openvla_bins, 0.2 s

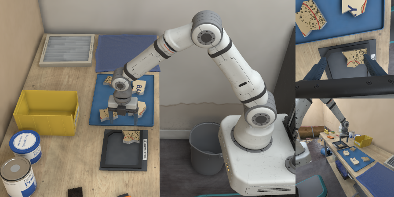R -98 92 1593, -1 73 68, 99 8 -7, 87. Base. Camera 1237, 1 -73 -68

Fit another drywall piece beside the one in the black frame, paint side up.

103 105 152 128 110 111 203 128 128 128
